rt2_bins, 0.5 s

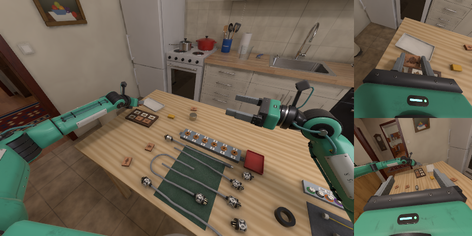R 524 -135 324, 44 89 -7, 89 -45 -8, 110. L 818 358 104, 82 -19 -54, -23 -97 0, 44. Camera 139 12 571, 76 10 -65, 13 -99 0

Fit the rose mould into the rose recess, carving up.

0 128 128 128 128 128 128 0 90 162 96 128 129 111 167
